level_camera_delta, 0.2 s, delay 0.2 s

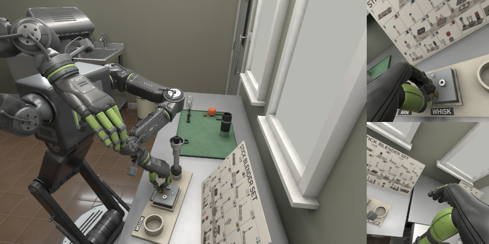R -174 278 407, 0 100 0, 92 0 -39, 96, tips 15 -12 123, 21 106 124, 4 106 125, -13 107 122, -28 104 102. L -67 651 594, 0 100 -1, -99 0 -11, 0, tips 18 -39 124, 24 -57 126, 6 -52 123, -10 -40 66, -21 -39 59. Base. Camera 721, 2 51 86, 100 -3 0

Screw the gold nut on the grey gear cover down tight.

R501500499500500500500 L499510502501590500505t494502501i500501499m501491505r500499500l500500500 B500500500
